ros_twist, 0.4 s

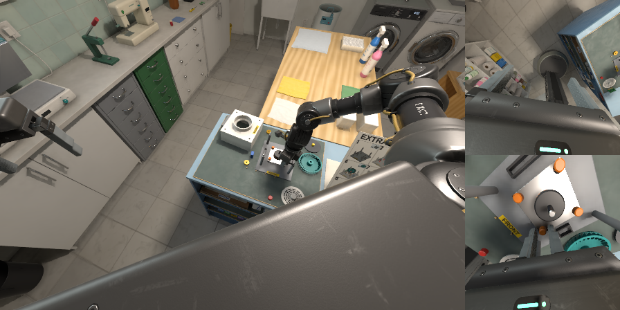R 399 -390 51, 0 0 -100, 50 -86 0, 23. L 411 280 453, 0 0 -100, 0 -100 0, 110. Base. Head -20 58. Camera 116 -24 743, 50 -18 -85, -34 -94 0

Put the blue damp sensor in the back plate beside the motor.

right_twist: {linear: {x: 0.001, y: -0.001, z: 0.010}, angular: {x: 0.00, y: 0.00, z: 0.00}}
right_gripper: {position: 0.028}
left_twist: {linear: {x: 0.000, y: 0.000, z: 0.000}, angular: {x: 0.00, y: 0.00, z: 0.00}}
left_gripper: {position: 0.110}
cmd_vel: {linear: {x: 0.000, y: 0.000}, angular: {z: 0.000}}
head: {pan: 0.00, tilt: 0.00}
